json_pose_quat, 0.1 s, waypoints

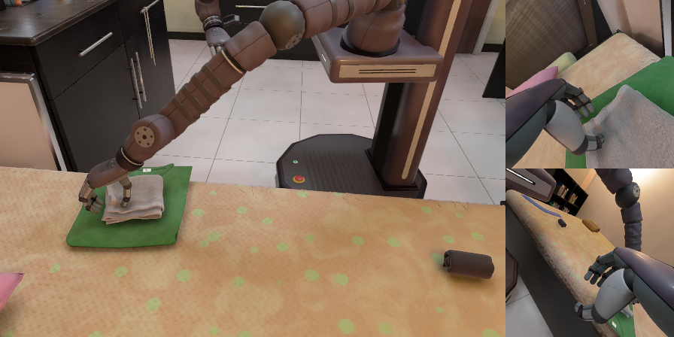R 480 88 220, -9 28 -96, -31 90 30, 45, tips 15 12 140, 21 72 141, 4 72 140, -12 73 136, -27 75 121. L 776 503 51, 13 1 -99, -99 -10 -13, 42, tips 15 -13 139, 21 -71 140, 4 -70 141, -12 -71 136, -27 -73 121. Camera 434 1229 690, -2 -80 -59, -100 3 0
{"right": {"position": [0.480, 0.088, 0.220], "rotation": [0.023, 0.162, -0.975, -0.148], "gripper": 0.045, "thumb": [0.015, 0.012, 0.140], "index": [0.021, 0.072, 0.141], "middle": [0.004, 0.072, 0.140], "ring": [-0.012, 0.073, 0.136], "little": [-0.027, 0.075, 0.121]}, "left": {"position": [0.776, 0.503, 0.051], "rotation": [0.046, -0.739, 0.670, -0.045], "gripper": 0.042, "thumb": [0.015, -0.013, 0.139], "index": [0.021, -0.071, 0.140], "middle": [0.004, -0.070, 0.141], "ring": [-0.012, -0.071, 0.136], "little": [-0.027, -0.073, 0.121]}}

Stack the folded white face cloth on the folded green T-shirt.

{"right": {"gripper": 0.046, "index": [0.021, 0.073, 0.141]}, "left": {"position": [0.776, 0.503, 0.052], "index": [0.021, -0.070, 0.140], "middle": [0.004, -0.071, 0.140], "ring": [-0.013, -0.071, 0.136], "little": [-0.028, -0.073, 0.121]}}
